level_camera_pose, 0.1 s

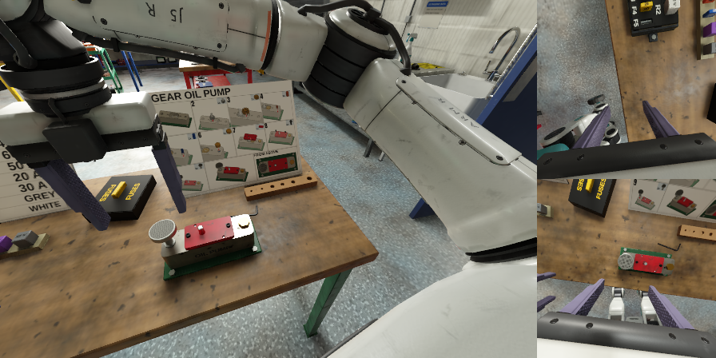R -195 237 203, 0 100 0, 95 0 30, 100. L -409 337 60, 0 100 0, -30 0 95, 74. Base. Camera 459, 0 65 76, 100 0 0
R451559301500600500595500530100 L398584265500600500470500595074 B500500500

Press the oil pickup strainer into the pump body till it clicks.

done
